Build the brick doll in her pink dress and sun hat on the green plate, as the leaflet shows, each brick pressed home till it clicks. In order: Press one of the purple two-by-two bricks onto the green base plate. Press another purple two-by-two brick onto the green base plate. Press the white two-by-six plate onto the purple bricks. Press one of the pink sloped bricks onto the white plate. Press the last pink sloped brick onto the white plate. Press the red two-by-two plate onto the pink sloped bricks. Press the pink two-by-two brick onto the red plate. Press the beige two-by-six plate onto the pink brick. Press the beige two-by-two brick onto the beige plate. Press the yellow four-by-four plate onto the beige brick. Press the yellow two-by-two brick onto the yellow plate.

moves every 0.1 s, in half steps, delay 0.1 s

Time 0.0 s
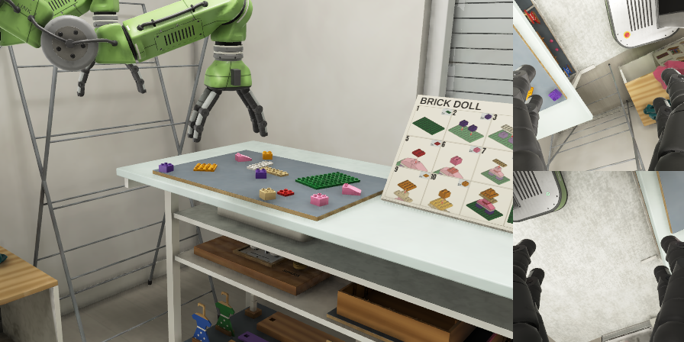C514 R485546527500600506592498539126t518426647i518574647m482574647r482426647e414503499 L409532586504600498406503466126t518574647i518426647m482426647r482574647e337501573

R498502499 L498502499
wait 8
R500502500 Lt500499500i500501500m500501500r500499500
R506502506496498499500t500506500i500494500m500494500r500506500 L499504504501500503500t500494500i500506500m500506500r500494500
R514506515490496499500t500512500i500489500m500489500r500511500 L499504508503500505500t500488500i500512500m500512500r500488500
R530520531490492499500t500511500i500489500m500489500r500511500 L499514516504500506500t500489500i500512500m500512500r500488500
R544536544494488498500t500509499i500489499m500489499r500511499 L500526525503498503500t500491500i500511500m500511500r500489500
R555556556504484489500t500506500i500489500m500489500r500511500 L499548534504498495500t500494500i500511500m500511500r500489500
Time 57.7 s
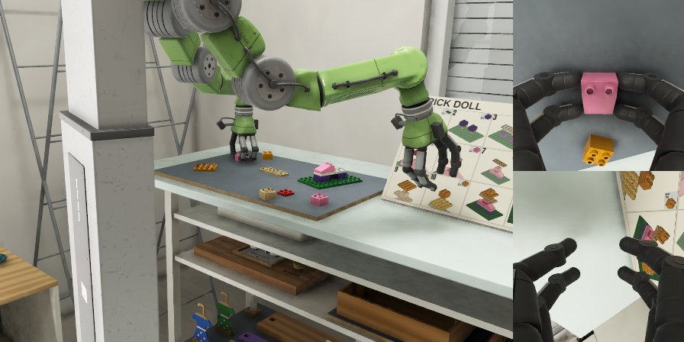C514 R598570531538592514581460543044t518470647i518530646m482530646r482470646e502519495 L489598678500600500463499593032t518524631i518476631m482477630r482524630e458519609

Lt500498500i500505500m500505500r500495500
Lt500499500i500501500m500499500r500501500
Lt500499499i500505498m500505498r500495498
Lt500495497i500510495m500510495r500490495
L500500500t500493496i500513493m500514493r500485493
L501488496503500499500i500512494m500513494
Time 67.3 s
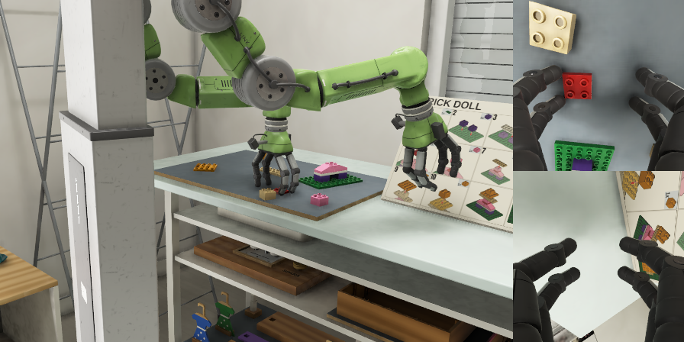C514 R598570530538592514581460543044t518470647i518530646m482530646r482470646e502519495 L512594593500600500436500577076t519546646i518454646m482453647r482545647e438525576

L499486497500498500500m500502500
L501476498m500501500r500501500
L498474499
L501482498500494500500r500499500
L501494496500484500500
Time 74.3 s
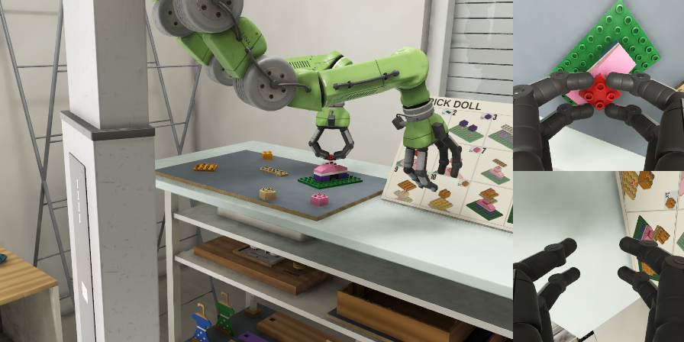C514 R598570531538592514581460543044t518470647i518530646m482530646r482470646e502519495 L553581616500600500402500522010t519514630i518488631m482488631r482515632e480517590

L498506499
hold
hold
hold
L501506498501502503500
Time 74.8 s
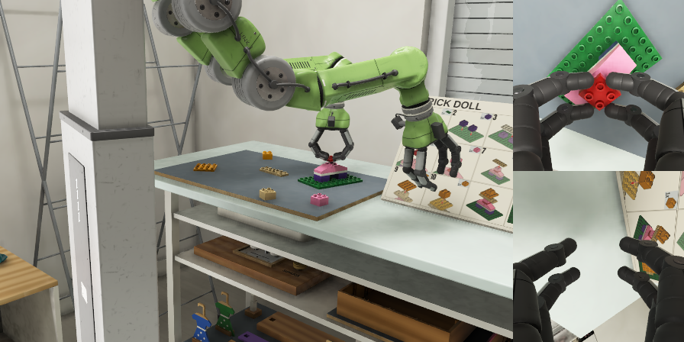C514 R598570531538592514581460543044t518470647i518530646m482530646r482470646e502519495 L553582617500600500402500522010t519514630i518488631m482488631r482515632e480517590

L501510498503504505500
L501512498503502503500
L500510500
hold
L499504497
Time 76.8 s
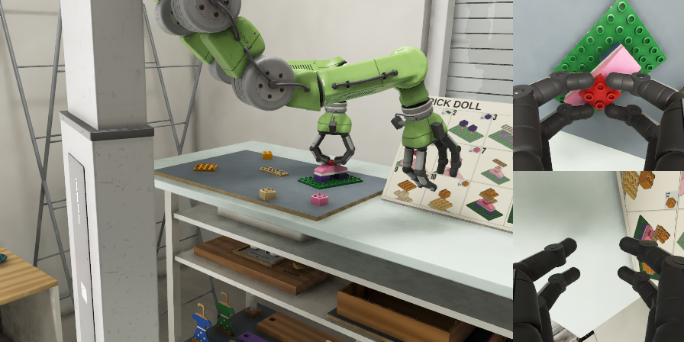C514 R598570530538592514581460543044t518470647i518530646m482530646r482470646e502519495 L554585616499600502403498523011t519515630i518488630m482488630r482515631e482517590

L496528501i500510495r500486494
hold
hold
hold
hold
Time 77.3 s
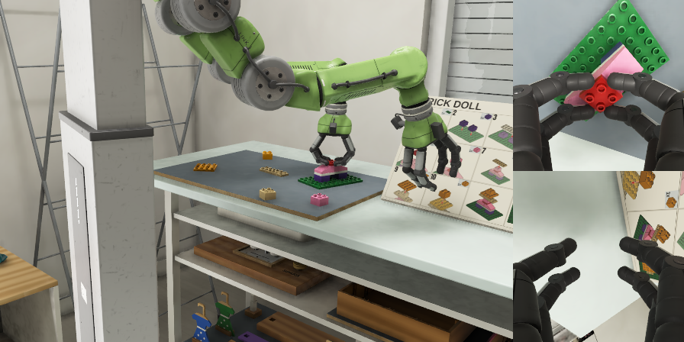C514 R598570530538592514581460543044t518470647i518530646m482530646r482470646e502519495 L554586616499600502403499523011t519515630i518488629m482489630r482514631e482517590

L496512499t500495498i500508497m500508497r500491496
L498504499500500500500t500498499i500503499m500503499r500497499
L498502499t500501500i500499500m500499500r500501500
Lt500502500
Lt500503500i500497500m500497500r500502500
L498500499t500503500i500497500m500497500r500503500
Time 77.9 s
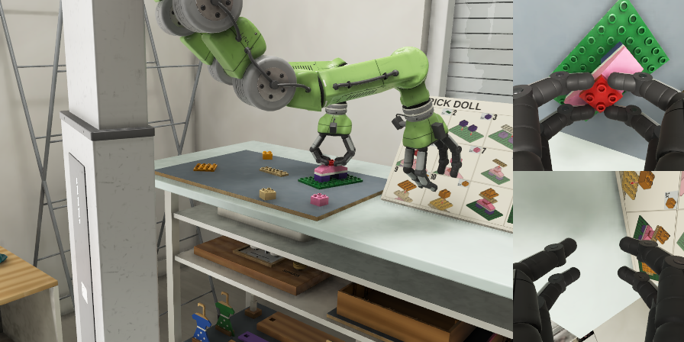C514 R598570531538592514581460543044t518470647i518530646m482530646r482470646e502519495 L554586616499600502403498523013t519516630i518488630m482488630r482514631e482517590

L498492499t500506500i500493500m500492500r500508500
L500482500t500509502i500489501m500488501r500514500
L499480497501502498500t499507502i500490501r500514500
L496484494502506494500t499504501i500493501r500511500
L491492478507518479500t500501500m500497500r500507499
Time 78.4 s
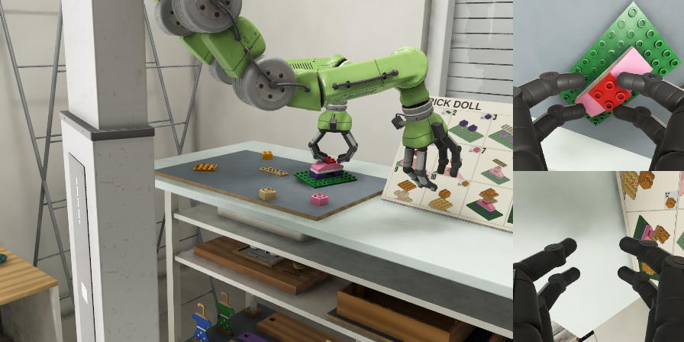C514 R598570531538592514581460543044t518470647i518530646m482530646r482470646e502519495 L554582616500600502403499524033t519526632i518477630m482476630r482528631e480517589

L482498458512532464500i500498500m500498500r500503499
L472502434519550456500t500500499r500500499
L467502415521564456500r500498500
L467504403521574469500r500497500
L469506399520578485500r500495499
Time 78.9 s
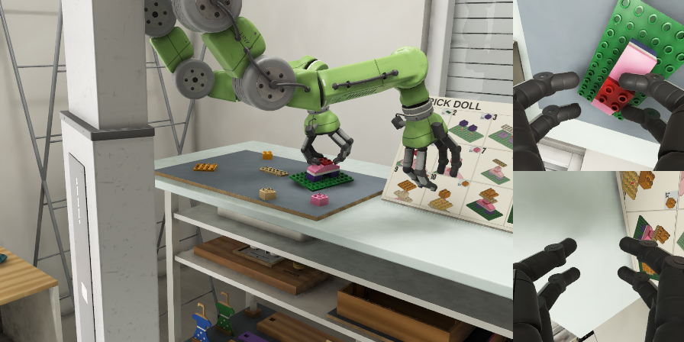C514 R598570530538592514581460543044t518470647i518530646m482530646r482470646e502519495 L549581601533594508424521561036t518526630i518474631m482474631r482532631e451527578

L471506397520580498500r500495500
L472508400518578508500
L474512403515576524500
L474520407513572538500
L482532422509560547500
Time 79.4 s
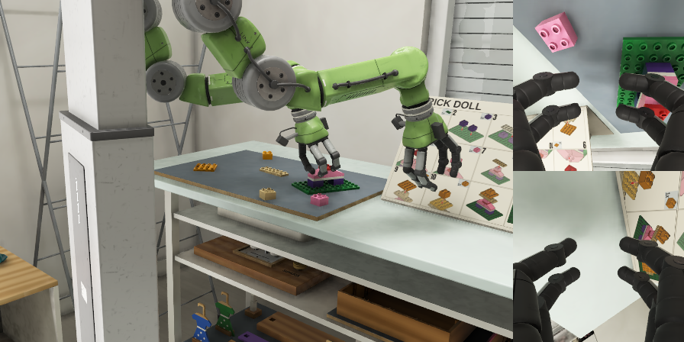C514 R598570531538592514581460543044t518470647i518530646m482530646r482470646e502519495 L542583575529596500481506598036t518526630i518474631m482474631r482527630e449526577

L487544443507544549500
L494538466503526535500
L496526486501510517500
L497514497
hold
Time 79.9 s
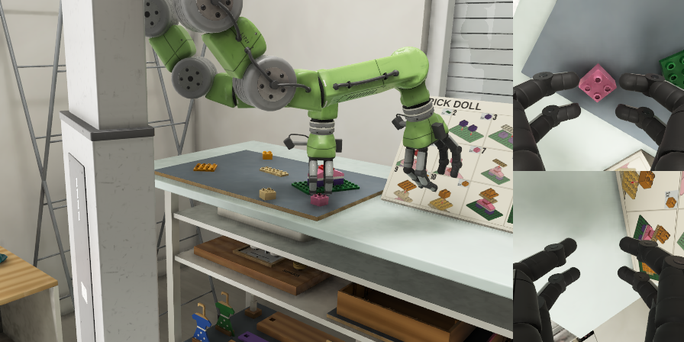C514 R598570530537592514581460543044t518470647i518530646m482530646r482470646e502519495 L539591565500600500508500600036t518526630i518474631m482474631r482526630e463524574

L496502501500500500500
hold
L500504500t500498500i500503500m500503500r500497500
L503512499t500496500i500505500m500505500r500495500
L503520499
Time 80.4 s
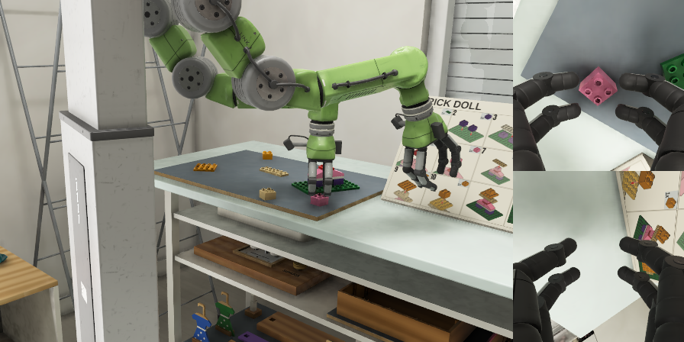C514 R598570530538592514581460543044t518470647i518530646m482530646r482470646e502519495 L539592565500600500508500600033t518525630i518476630m482476631r482524630e463524574

L500522500498502499500t500497500i500505500m500505500r500495500
L498518499t500497500i500505500m500505500r500495500
Li500505500m500505500r500495500
Lt500497500i500505500m500505500r500495500
Lt500497500i500505500m500505500r500495500
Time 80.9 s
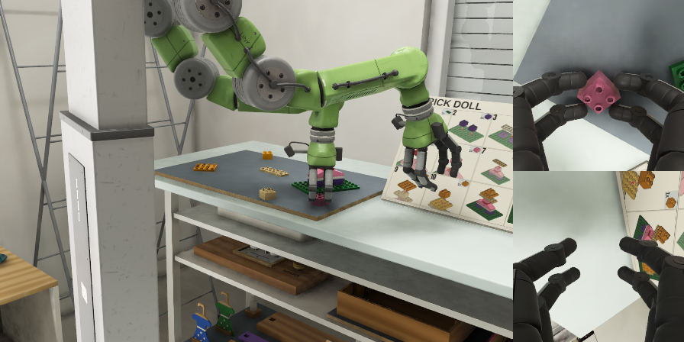C514 R598570530538592514581460543044t518470647i518530646m482530646r482470646e502519495 L539595564500600499509501600022t518520630i518482630m482482631r482518630e463524574

Lt500496500i500505500m500505500r500495500
Lt500496500i500505500m500505500r500495500
Lt500496500i500505500m500505500r500495500
Lt500496500i500499500m500500499r500500499
Lt500496500i500499499m500500499r500500499
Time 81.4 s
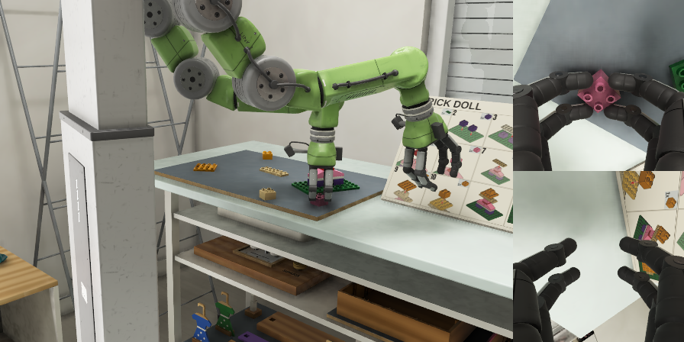C514 R598570530538592514581460543044t518470647i518530646m482530646r482470646e502519495 L539595564500600499509501600012t518515631i518487631m482487632r482514632e463524574

Lt500498498i500506497m500506497r500494497
L499500502t500496496i500512494m500512494r500489495
L499488504501500496500t500495496r500489495
L501472511500500487500
L504450531498502470500r500488494
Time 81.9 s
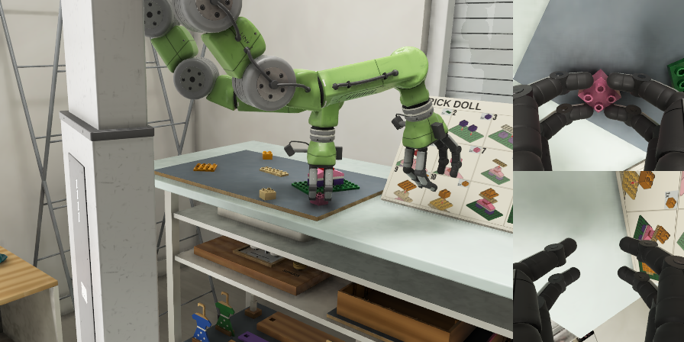C514 R598570530538592514581460543044t518470647i518530646m482530646r482470646e502519495 L540593565502600500509500600012t518515631i518487631m482487631r482514631e461524575

L508436558499504453500i500512494m500512494r500487493
L513440587504506451500t500493496m500512493r500486492
L521456606512506458500t500492495i500514492m500514492r500485491
L529472620515506475500r500484491
L535484623516506497500
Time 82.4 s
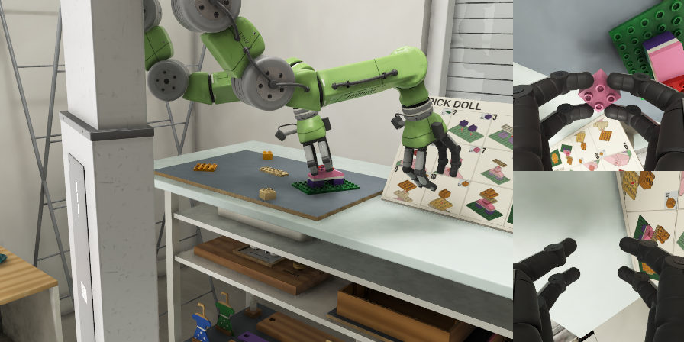C514 R598570531538592514581460543044t518470647i518530646m482530646r482470646e502519495 L545579588537593503513491599011t519515630i518487631m482488631r482514631e446526577

L539488623512508521500
L537492616504508539500r500484490
L531492595495506547500
L523496569490504547500
L512500540492502535500
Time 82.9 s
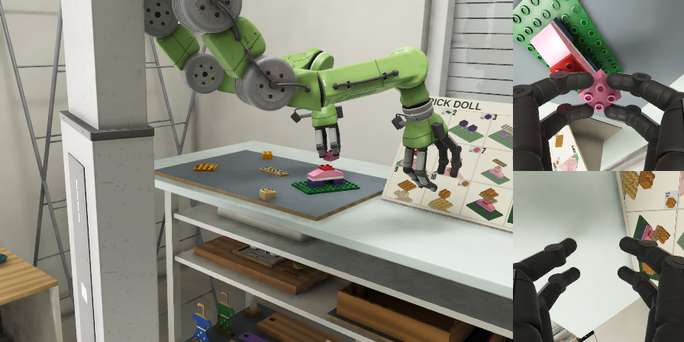C514 R598570531538592514581460543044t518470647i518530646m482530646r482470646e502519495 L553577614508600501522497597011t519515630i518487631m482488631r482514631e475518588

L502502518496500518500
L497506503
L498506499
hold
hold
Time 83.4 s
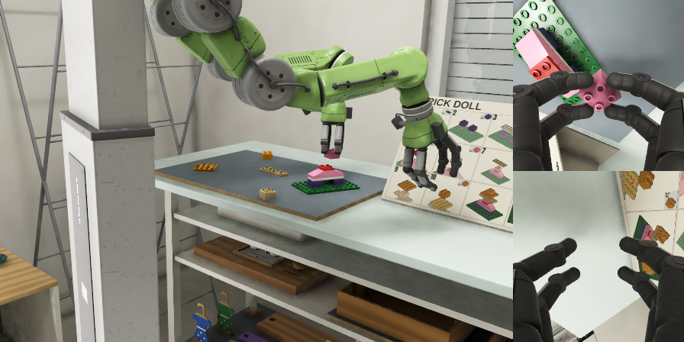C514 R598570530538592514581460543044t518470647i518530646m482530646r482470646e502519495 L553578616500600500522500598011t519515630i518487631m482488631r482514631e481515590

hold
hold
L493502489503504491500
L487500475507506485500
L477496454506510487500
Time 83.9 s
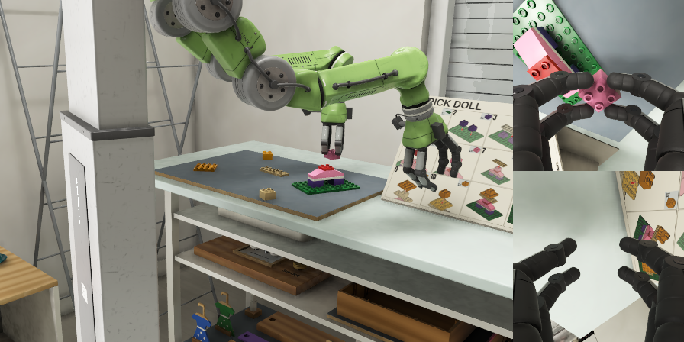C514 R598570531537592514581460543044t518470647i518530646m482530646r482470646e502519495 L553578615504600501524498597011t519515630i518487631m482488631r482514631e476517588

L475492441502514494500
L475496441497514503500
L482500452494512511500
L491504472494506511500
L497508489496504507500r500483489
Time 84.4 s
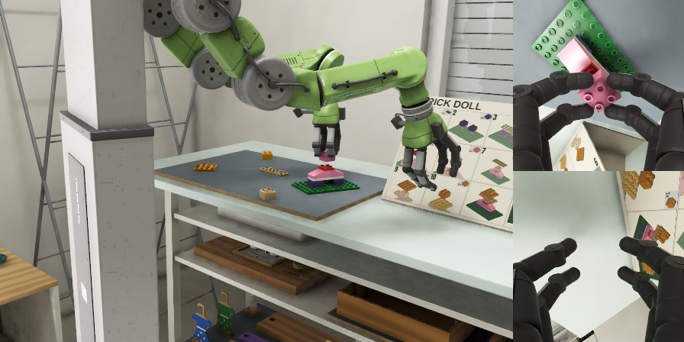C514 R598570530538592514581460543044t518470647i518530646m482530646r482470646e502519495 L548577602504600500534498594011t519515630i518487631m482488631r482514631e471519584

L499510497
L496508499499500502500
hold
hold
hold
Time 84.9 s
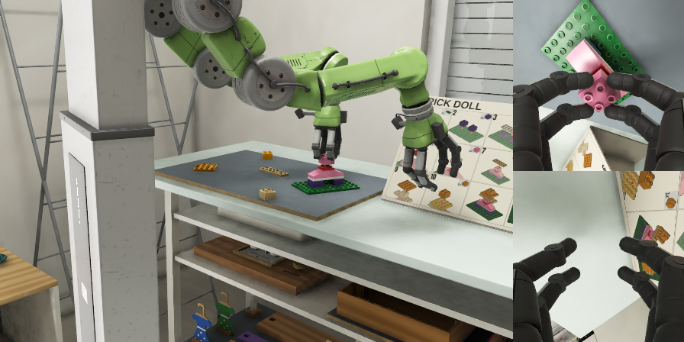C514 R598570530538592514581460543044t518470647i518530646m482530646r482470646e502519495 L547578601501600499534500594011t519515630i518487631m482488631r482514631e472519584

hold
L499508502
L501510503498500499500
L499510502
L498508499
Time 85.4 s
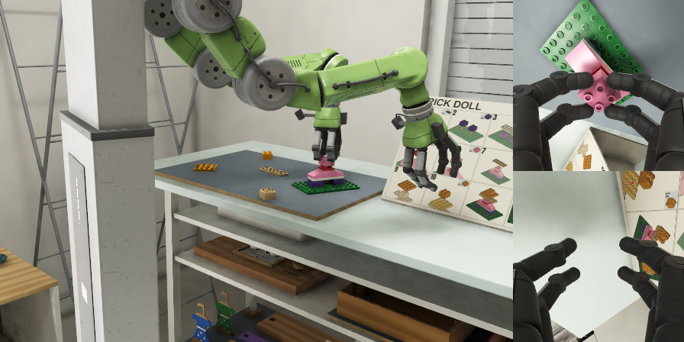C514 R598570531538592514581460543044t518470647i518530646m482530646r482470646e502519495 L548580602501600498534501594011t519515630i518487631m482488631r482514631e472519584

L496508499
L496504499
L499504497
L501504498
L502504501
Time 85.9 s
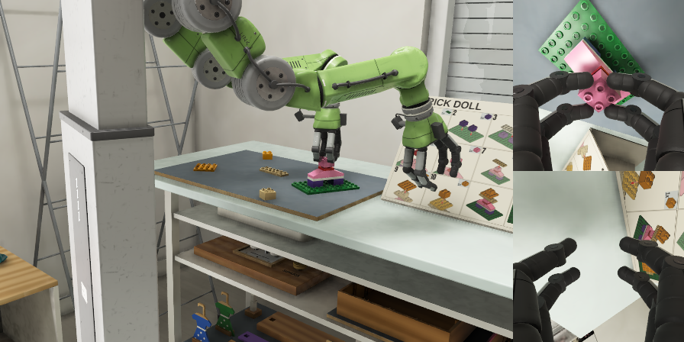C514 R598570530538592514581460543044t518470647i518530646m482530646r482470646e502519495 L548580601501600498534501594011t519515630i518487631m482488631r482514631e472519584

L501504503
L499504504
L495504503i501514493r501483488
L496504501
L496506499
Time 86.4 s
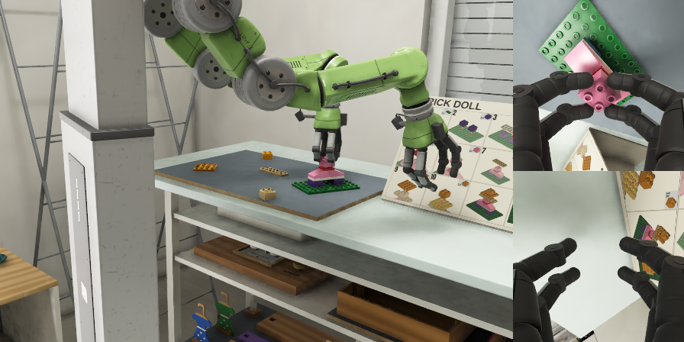C514 R598570530538592514581460543044t518470647i518530646m482530646r482470646e502519495 L548580602501600498534501594011t519515630i518487631m482488631r482514631e472519584

hold
L499510497
L499514497
L498518499
L498522499
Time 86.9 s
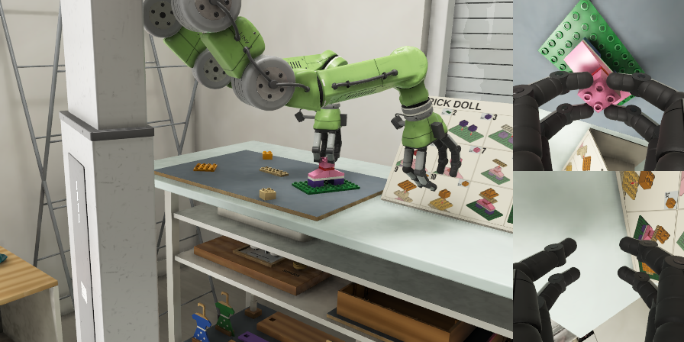C514 R598570530538592514581460543044t518470647i518530646m482530646r482470646e502519495 L548581602502600498534501594012t519515630i518487631m482488631r482514630e472519584

L496522499
L496526499500500500500
L496528499i500515492r500485493
hold
hold
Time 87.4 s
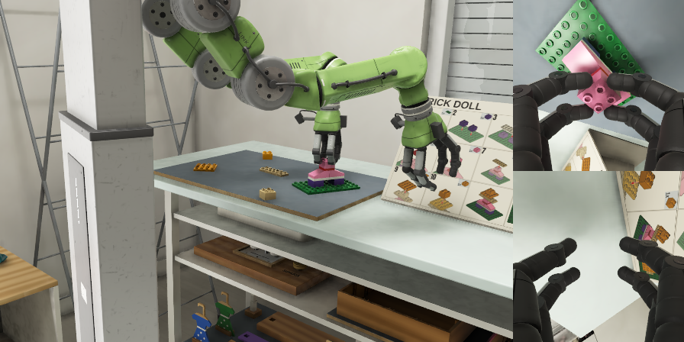C514 R598570530538592514581460543044t518470647i518530646m482530646r482470646e502519495 L548581602503600499534500594012t519515629i518487631m482488630r482514630e472519584

L498514499t500494497i500512494m500511494r500489495
L500504500500500500500t500498499i500504498m500504498r500496498
L500504500t500501500i500499500m500499500r500500501
Lt500502500r500501500
Lt500503500i500498500m500498500r500502500
L496500499t500503500i500497500m500497500r500503500
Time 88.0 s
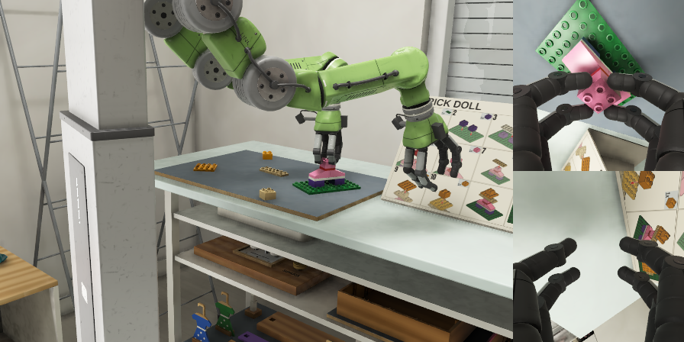C514 R598570531538592514581460543044t518470647i518530646m482530646r482470646e502519495 L549582602502600499534501594015t519517629i518486631m482487631r482515630e472519584

L496488501t500506500i500493500m500492500r500507500
L497476501t500511502i500488500m500487500r500512500
L499472502t500510501i500488500m500487500r500512500
L497474503501500496500
L485486514506506481500
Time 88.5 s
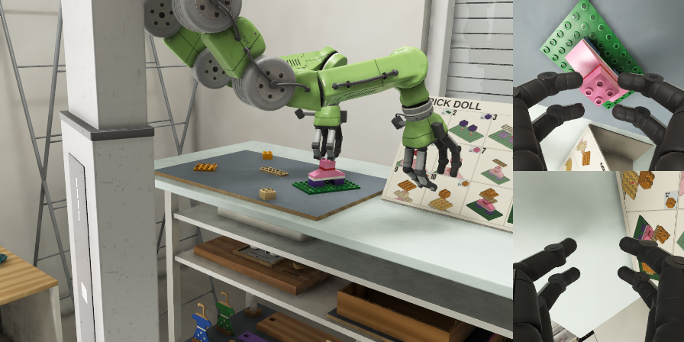C514 R598570530538592514581460543044t518470647i518530646m482530646r482470646e502519495 L548576602504600499534500594039t519528631i518473631m482473631r482527630e471519584

L467498529514512465500
L443510550523520457500
L425514572530526461500
L414518585530530479500
L412522593528532499500
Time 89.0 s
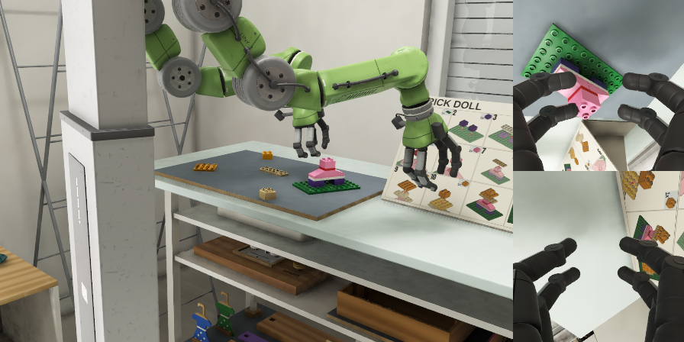C514 R598570530538592514581460543044t518470647i518530646m482530646r482470646e502519495 L537577614532594512545473585042t519529630i518471631m482471631r482529630e443525577

L414530593516534522500
L420540589502532539500
L437550574487526546500
L454558556478520547500
L472546533480512533500
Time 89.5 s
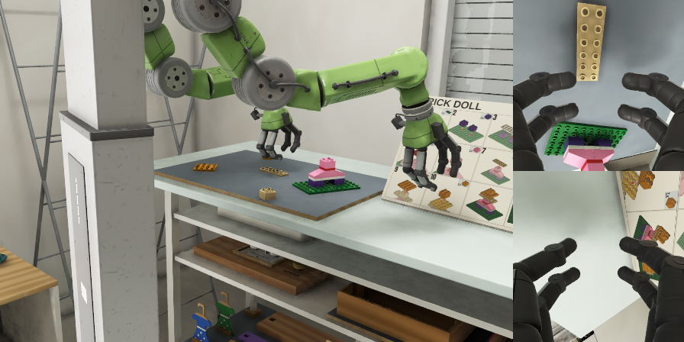C514 R598570530538592514581460543044t518470647i518530646m482530646r482470646e502519495 L517586636512599508572486568042t519529630i518471631m482471631r482529630e452523584

L485528512490506518500
L493514502
hold
hold
hold
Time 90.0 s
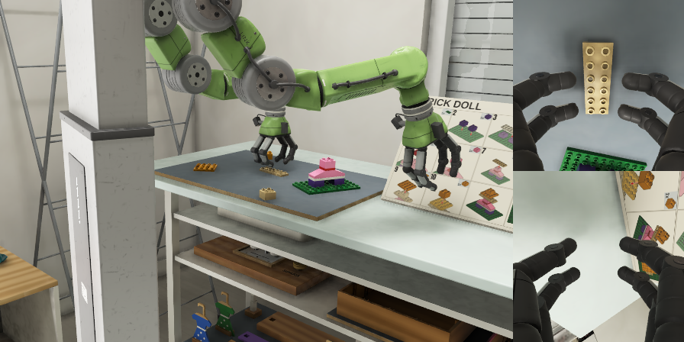C514 R598570531538592514581460543044t518470647i518530646m482530646r482470646e502519495 L513592638500600500576500566042t519529630i518471631m482471631r482529630e455523588

hold
hold
L500502500
hold
hold
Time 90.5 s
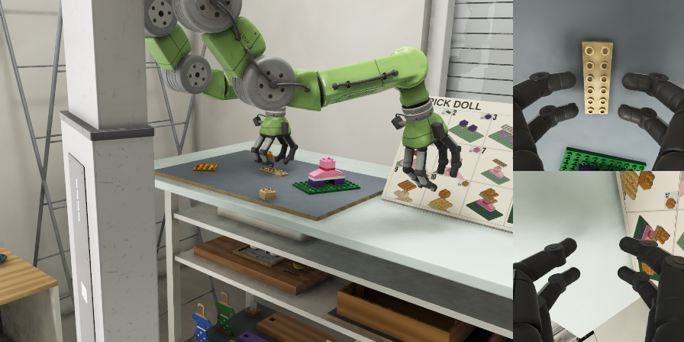C514 R598570531538592514581460543044t518470647i518530646m482530646r482470646e502519495 L514592639500600500575500566042t519529630i518471631m482471631r482529630e456523588

hold
L499514497498500499500
L497528497
L497534497
L496530499
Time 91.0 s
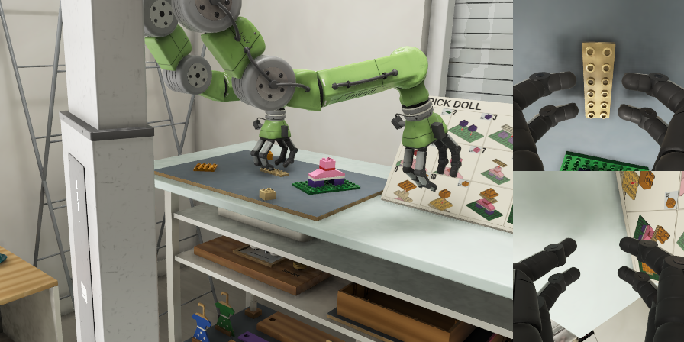C514 R598570531538592514581460543044t518470647i518530646m482530646r482470646e502519495 L513596638500600499575500566042t519529630i518471631m482471631r482529630e456523588

L498522499
L498514499
hold
hold
hold
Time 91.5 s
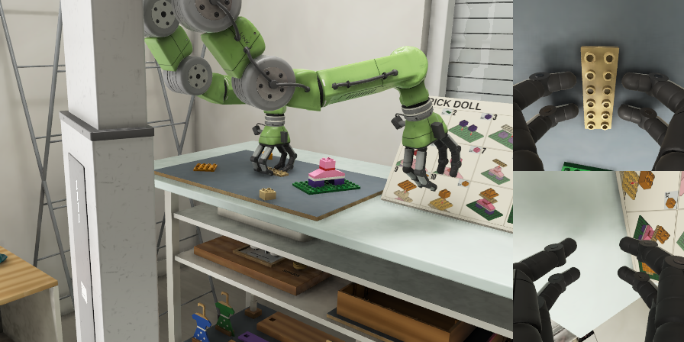C514 R598570531538592514581460543044t518470647i518530646m482530646r482470646e502519495 L513598638500600500575500566042t519529630i518471630m482471630r482529630e456524589

Lt500496500i500502500m500502500r500498500
Lt500494500i500505500m500505500r500496500
hold
Li500504500m500505500r500496500
Li500504500m500504500r500496500
Li500504501m500504501r500496501
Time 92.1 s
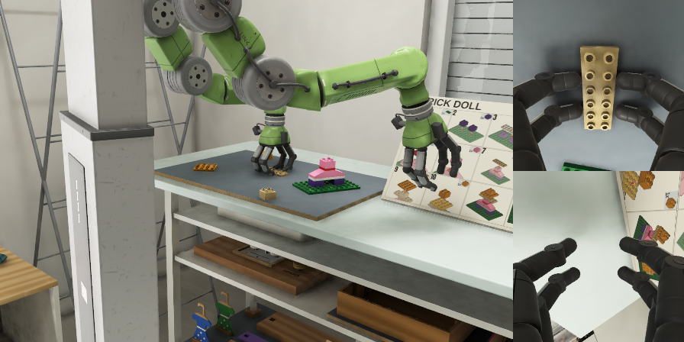C514 R598570531538592514581460543044t518470647i518530646m482530646r482470646e502519495 L513599638500600500575500566031t519523630i518476630m482477630r482524630e456524588

Lt500498501i500504501m500504501r500496501
Lt500497500i500499500m500500501r500501500
Lt500500499i500502499m500503499r500497499
Lt500497497i500507496m500507496r500492496
Lt500494496i500513494m500512494r500487494
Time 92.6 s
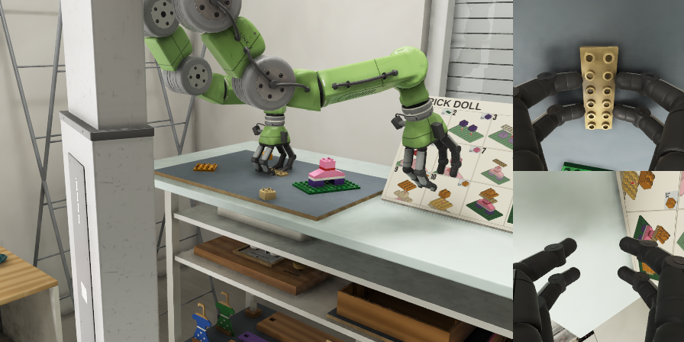C514 R598570531538592514581460543044t518470647i518530646m482530646r482470646e502519495 L513598638500600500575500566028t519522630i518478630m482479630r482523630e456524588

L500504500m500512494
L500502500i500511496m500511495
L501490498503498499500
L506474494507494492500
L518446483516482478500
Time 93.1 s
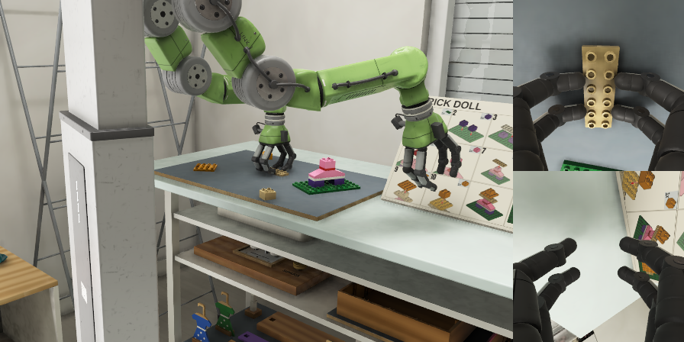C514 R598570531538592514581460543044t518470647i518530646m482530646r482470646e502519495 L515595637504600503573495568026t519522630i518480630m482480629r482522630e454524587

L531424470521468463500
L547424455515454454500
L559436444505444453500
L568456436490436461500
L570474435476436471500
